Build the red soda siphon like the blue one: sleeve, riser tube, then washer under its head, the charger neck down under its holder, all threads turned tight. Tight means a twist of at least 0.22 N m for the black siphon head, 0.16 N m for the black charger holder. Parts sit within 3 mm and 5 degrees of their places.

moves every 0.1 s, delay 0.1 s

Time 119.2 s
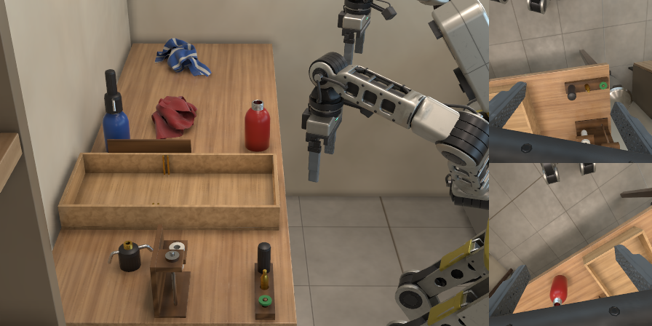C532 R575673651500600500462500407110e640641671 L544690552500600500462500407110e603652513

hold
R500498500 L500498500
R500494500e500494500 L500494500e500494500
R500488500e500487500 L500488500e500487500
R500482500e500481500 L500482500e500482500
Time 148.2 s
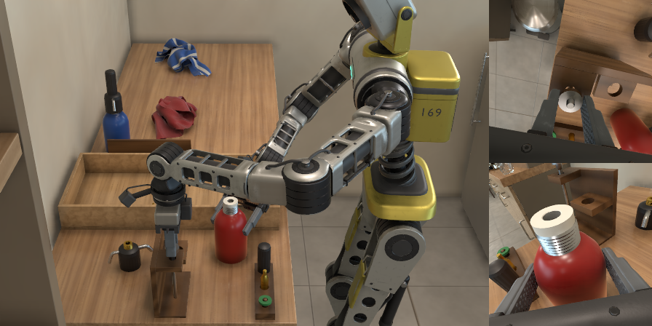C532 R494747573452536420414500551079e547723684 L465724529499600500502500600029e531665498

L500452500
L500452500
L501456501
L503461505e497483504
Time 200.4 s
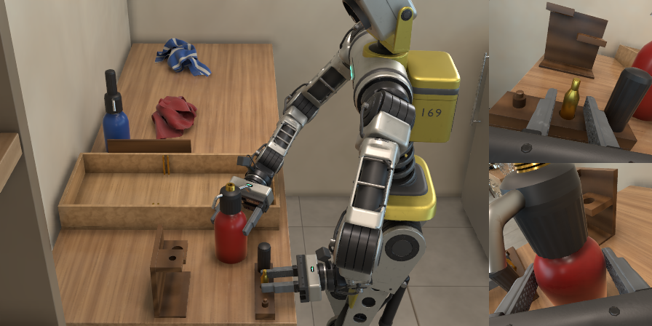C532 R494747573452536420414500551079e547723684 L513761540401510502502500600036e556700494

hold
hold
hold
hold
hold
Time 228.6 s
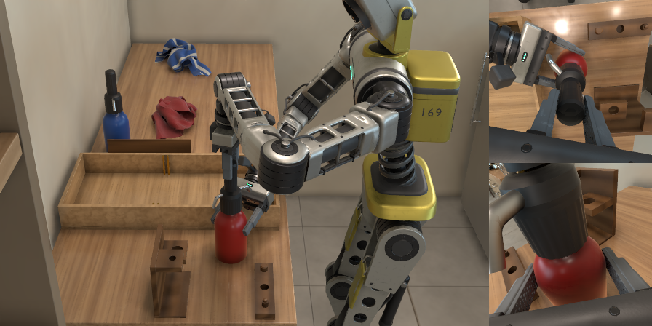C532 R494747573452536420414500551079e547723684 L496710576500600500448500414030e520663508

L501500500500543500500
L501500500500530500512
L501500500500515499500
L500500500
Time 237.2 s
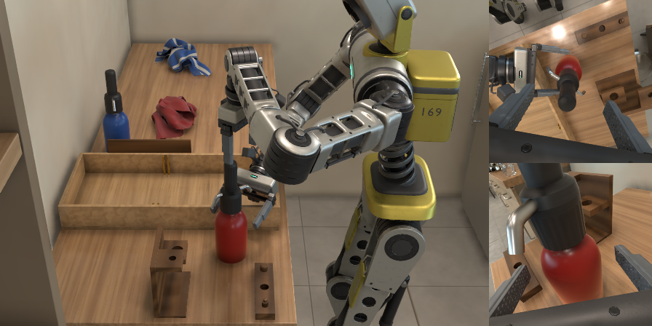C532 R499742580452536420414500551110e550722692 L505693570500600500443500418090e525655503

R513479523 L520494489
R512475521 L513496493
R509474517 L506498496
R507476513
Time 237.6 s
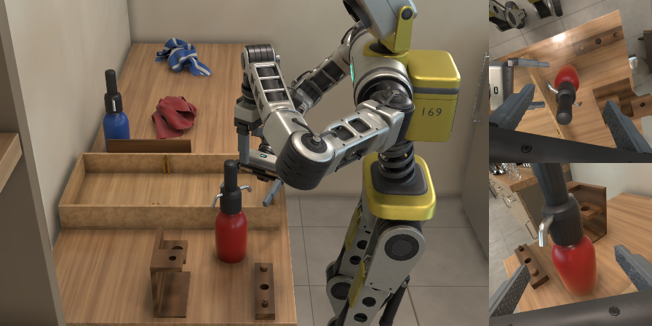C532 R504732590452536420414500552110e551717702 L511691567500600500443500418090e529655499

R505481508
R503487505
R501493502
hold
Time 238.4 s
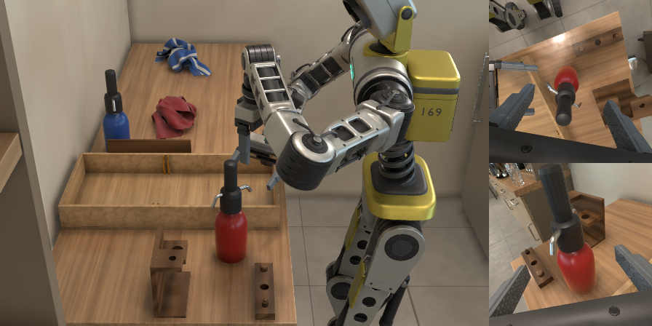C532 R505726592452536420414500551110e550714705 L511691567500600500443500418090e529655499

hold
hold
hold
hold
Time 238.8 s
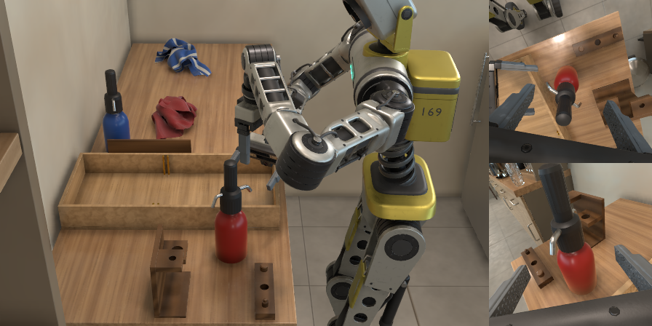C532 R505726592452536420414500551110e550714705 L511691567500600500443500418090e529655499

done
